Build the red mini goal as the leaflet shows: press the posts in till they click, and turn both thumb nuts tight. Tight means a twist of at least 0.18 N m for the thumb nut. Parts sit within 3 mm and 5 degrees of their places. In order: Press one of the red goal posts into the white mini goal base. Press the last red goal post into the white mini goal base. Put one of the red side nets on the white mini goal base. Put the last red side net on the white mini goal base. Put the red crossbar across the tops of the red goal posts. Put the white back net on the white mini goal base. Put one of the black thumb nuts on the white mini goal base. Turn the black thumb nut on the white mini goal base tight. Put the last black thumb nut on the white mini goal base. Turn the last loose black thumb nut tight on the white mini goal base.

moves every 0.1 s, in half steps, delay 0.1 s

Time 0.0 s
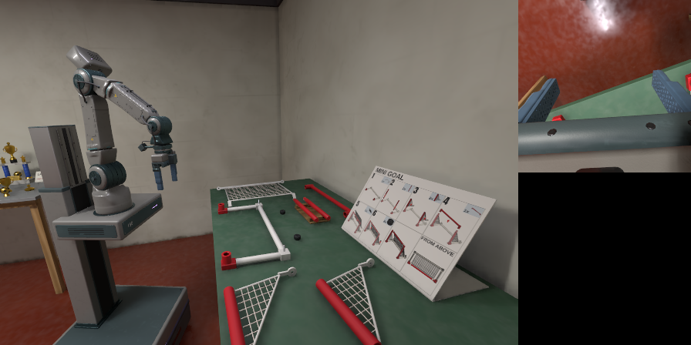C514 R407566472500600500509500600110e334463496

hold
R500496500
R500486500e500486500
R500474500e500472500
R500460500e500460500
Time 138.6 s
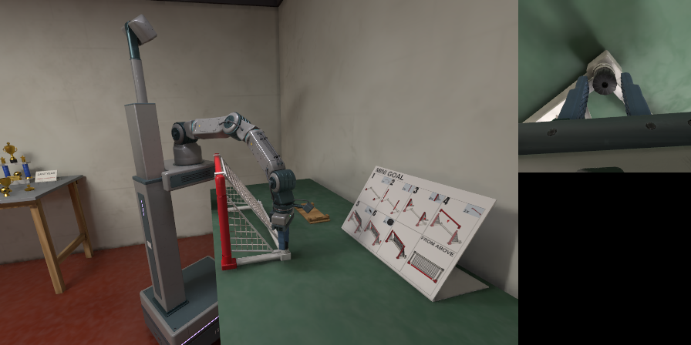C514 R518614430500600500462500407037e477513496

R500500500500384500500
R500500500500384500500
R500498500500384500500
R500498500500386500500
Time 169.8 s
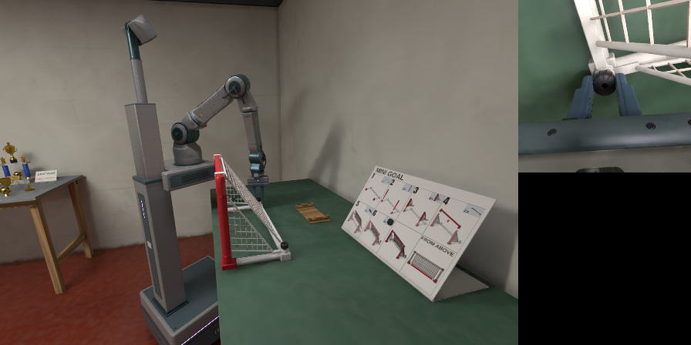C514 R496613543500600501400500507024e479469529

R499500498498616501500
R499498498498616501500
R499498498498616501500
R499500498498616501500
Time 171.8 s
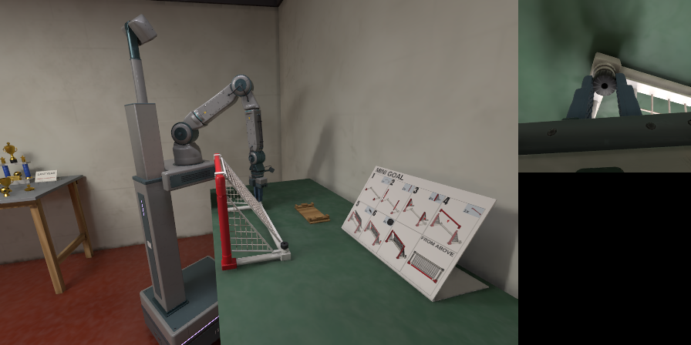C514 R496613543500600500548500412024e482468548

R500498500498616501500e502500516
R500498500500616500500
R500498500500614500500
R500498500498614501500e504504550
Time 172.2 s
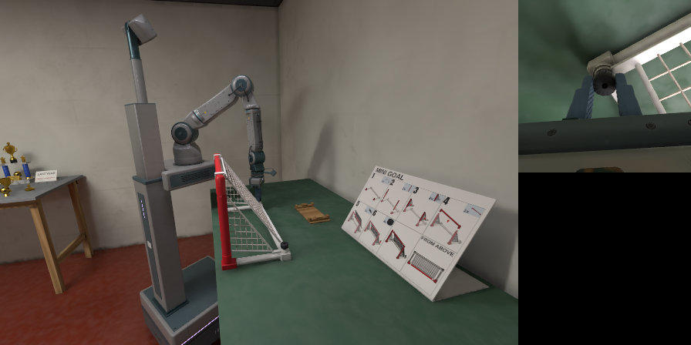C514 R496614543500600500467500405024e482468550

R500498500500590500500e503506556
R500498500500546500500
hold
R500498500500500500500
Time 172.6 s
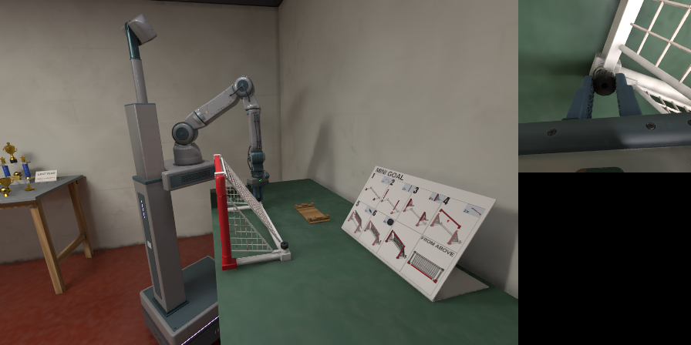C514 R496614543500600500419500441024e483469559

hold
R500498500500500500514
R500498500500500500512
hold
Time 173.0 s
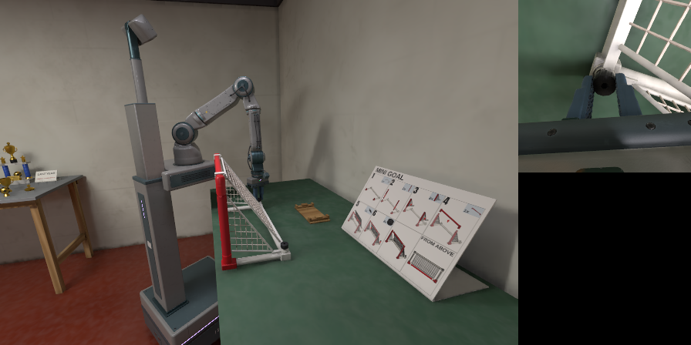C514 R496613543500600500419500442036e483469559

hold
R500500500500474500500
R500500500500432500500
R500500500500398500500
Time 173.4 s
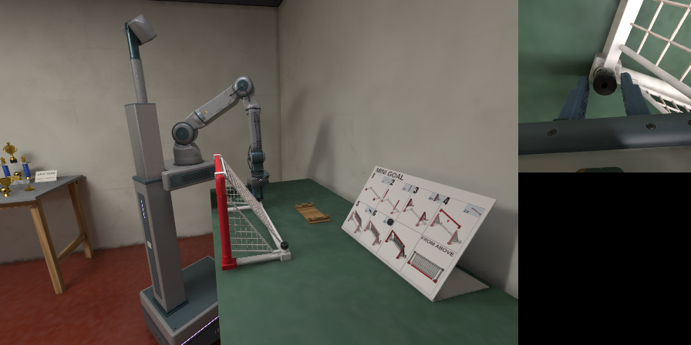C514 R496613543500600500422500437036e483468559

R499500498500386500500
R500500500500384500500
R500500500500384500500
R500500500500384500500
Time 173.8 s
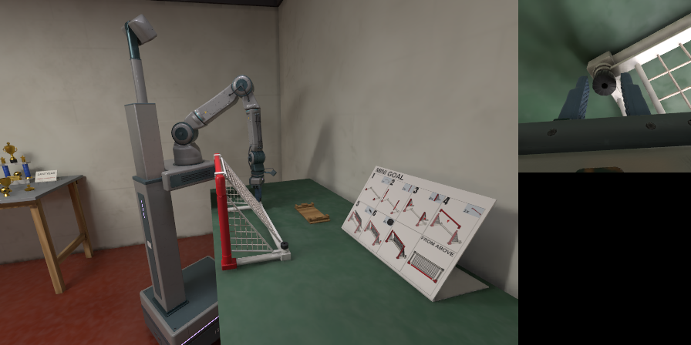C514 R496613543499600500488500401036e483468553

R500500500502386499500
R500500500502386499500
R500500500500386500500
R498500501500386500500
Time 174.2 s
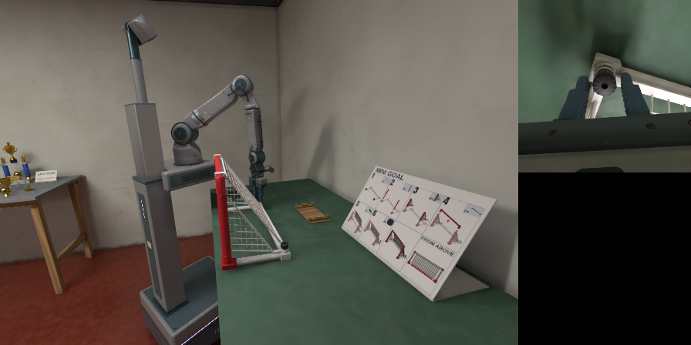C514 R496613542500600500565500424036e482468548

R500500500501386502500
R499498498501384502500
R500500500500384500500
R500500500500386500500
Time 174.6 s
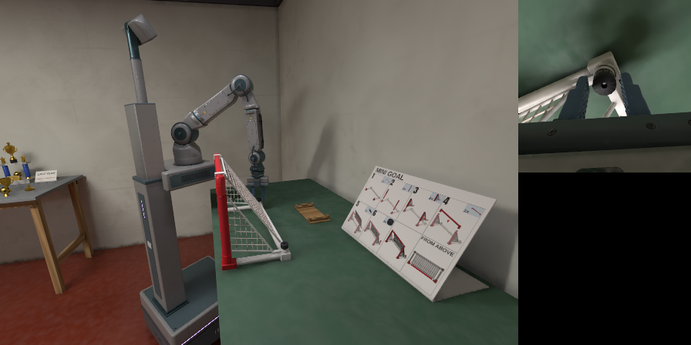C514 R496613542500600500600500497036e482467546

R500500500500386500500
R500500500500386500500
R500500500500386500500
R500500500501386502500
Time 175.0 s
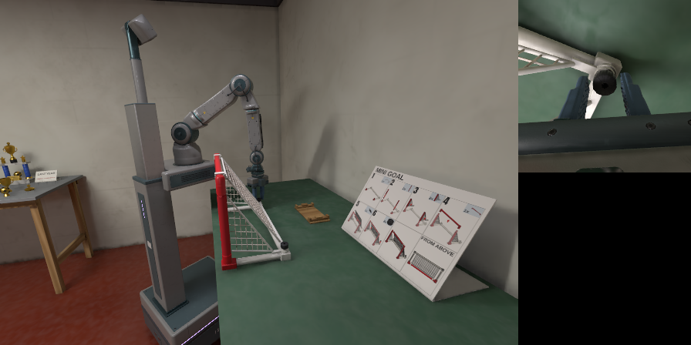C514 R496613543500600500570500571036e482467545

R500500500501384502500
R499500498500384500500
R500500500500386500500e496500482
R500498500500386500500
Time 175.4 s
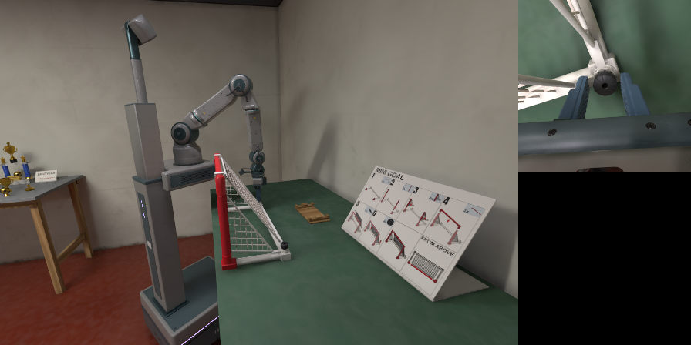C514 R496614543500600500495500600036e481468542

R502498499500386500500
R500500500500386500500
R500500500500386500500
R500500500500384500500e493506452
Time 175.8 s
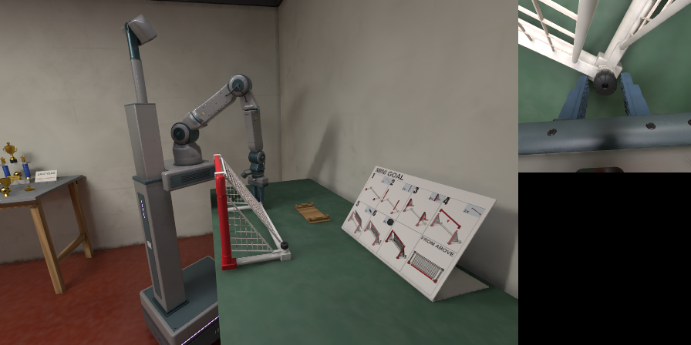C514 R496613543500600500423500564036e480468538

R500500500500384500500
R499500498500386500500
R500500500501386502500
R500500500501386502500
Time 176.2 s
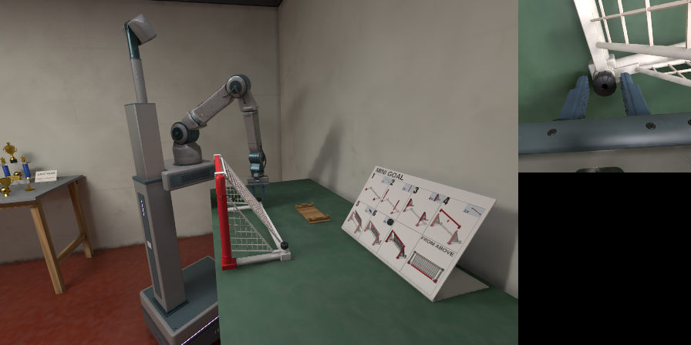C514 R496613543500600500401500487036e479469529

R502500499500384500500
R500500500500384500500e492508471
R500500503500384500500
R499500498501384502500
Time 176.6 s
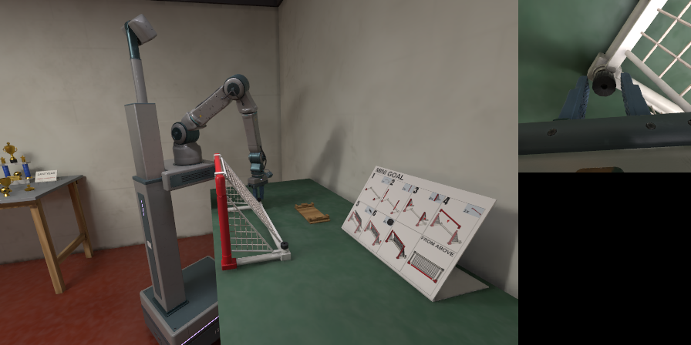C514 R496613543500600499442499418036e477471521

R500500500501384502500e493508478
R500500500500384500500
R500500500502384499500
R500498500501410502500e496504485
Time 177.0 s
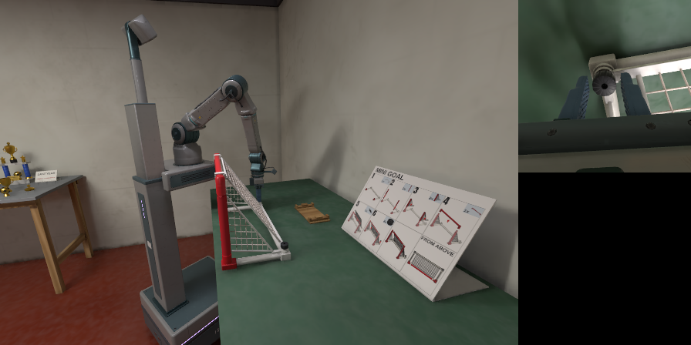C514 R496613543500600499521499402036e476473517

R500500500501454502500
hold
hold
R500500500500500500463
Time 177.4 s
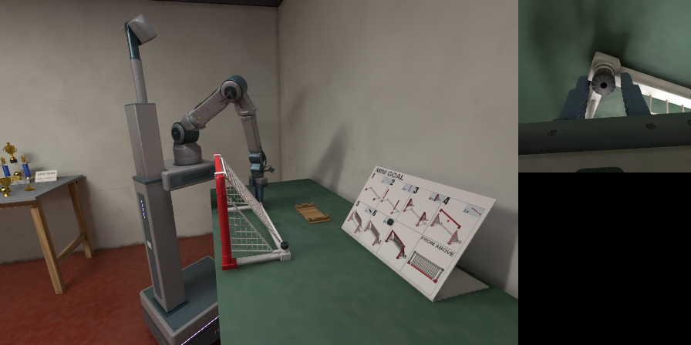C514 R496613542500600500558500419036e475473515

hold
R500500500
hold
R502500499499526498500
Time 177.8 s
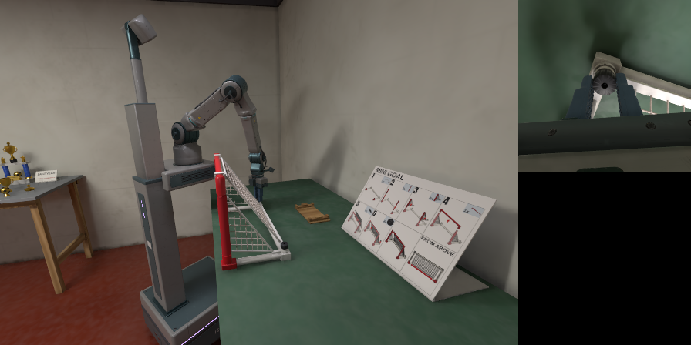C514 R496613543499600500559500419025e475474515

R502500499499568498500
R502500499499602498500e503496510
R502500499499614498500
R502500499499616498500
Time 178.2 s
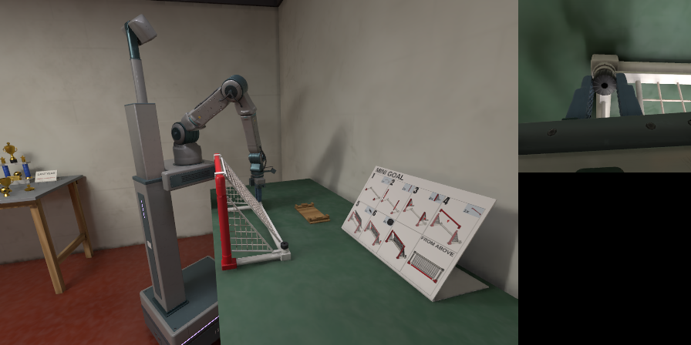C514 R495613543500600500522500402025e476473517

R502500499497616500500
R502500499497616500500
R502500499497616500500
R500500497498616501500e505492526
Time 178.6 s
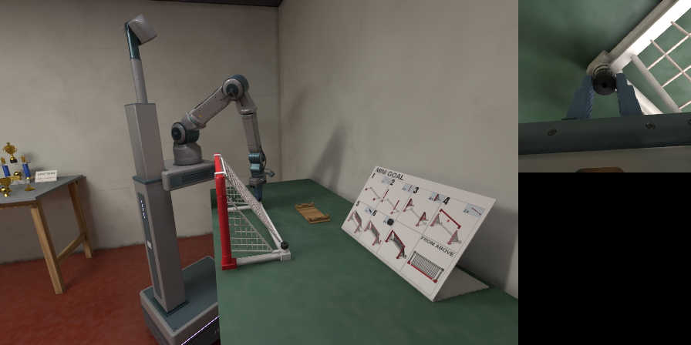C514 R496614543500600500443500418025e477471521

R500500497498616501500e507492528
R500500497498616501500
R500500497498616501500e510490543
R500500497498618501500
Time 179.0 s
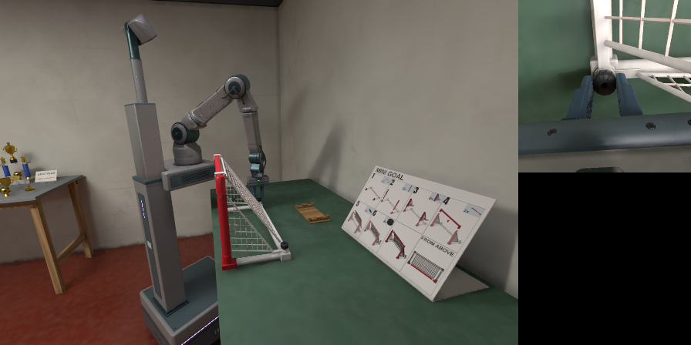C514 R496614543500600501401500486025e478469527

R500500497497618502500
R499500498497616502500
R499500498498616501500
R499500498498616501500
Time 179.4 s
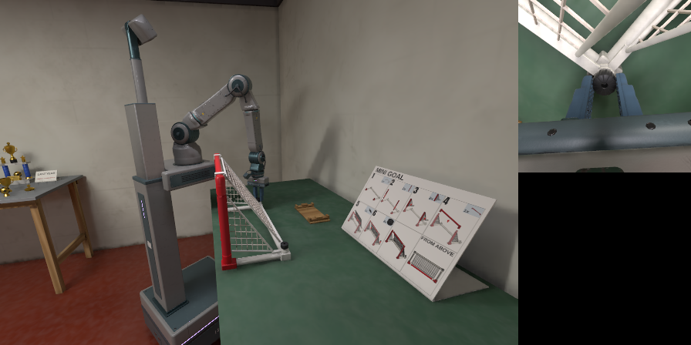C514 R496614543500600500423500564025e480468537

R499500498498616501500
R499500498498614501500
R499498498498614501500
R499498498498616501500
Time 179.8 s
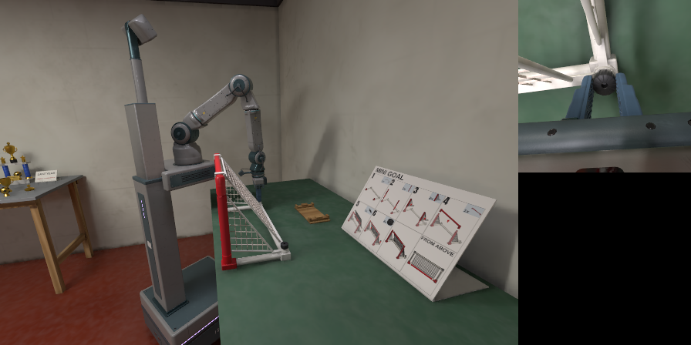C514 R496614543500600500496500600025e481468541

R497498500498616501500
R497498500498614501500
R497498500498614501500
R498498501498614501500
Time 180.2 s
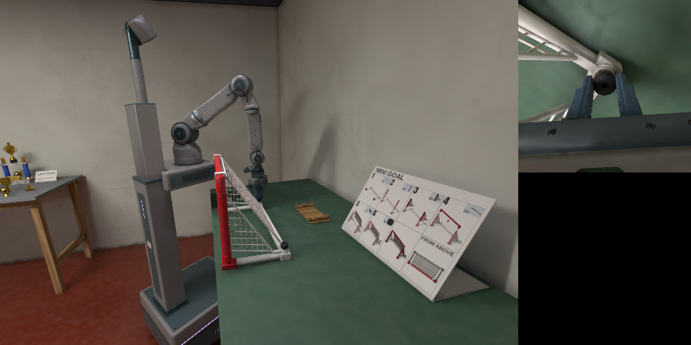C514 R496614543500600500571500571025e482468544

R498498501498614501500
R498498501498614501500
R498498501498616501500
R500498500498616501500
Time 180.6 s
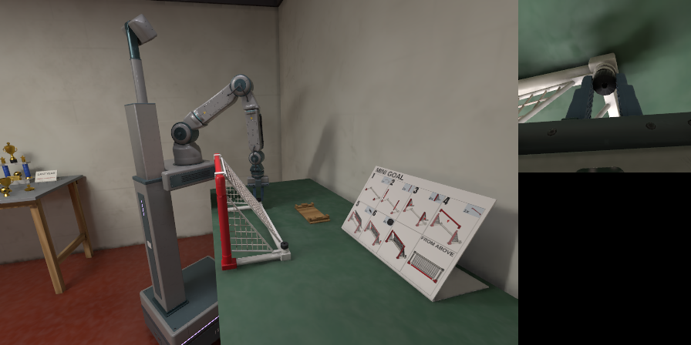C514 R496614542500600500600500496025e482468546

R500498500500614500500
R500498500500614500500
R501498502500614500500
R501498502500616500500e499500508
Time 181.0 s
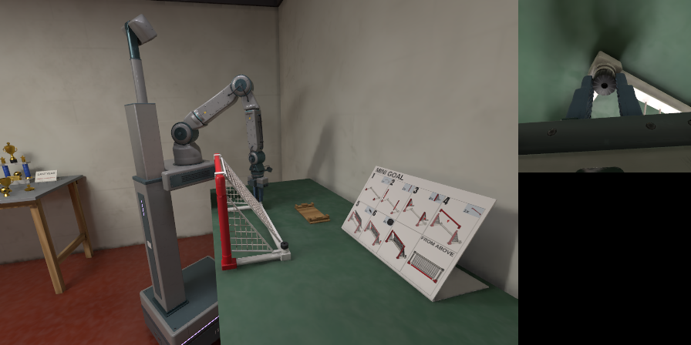C514 R496614542500600500565500424025e482468548

R501498502500614500500
R501498502500614500500
R501498502500614500500
R500498500500616500500
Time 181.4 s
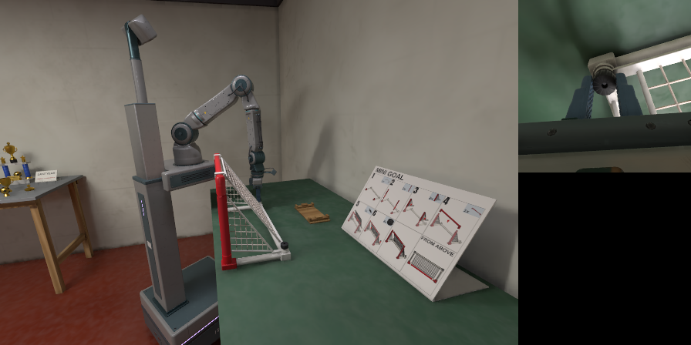C514 R496614543500600500498500400025e482468550

R500498500500616500500
R502498499500590500500
R502498499500546500500
hold
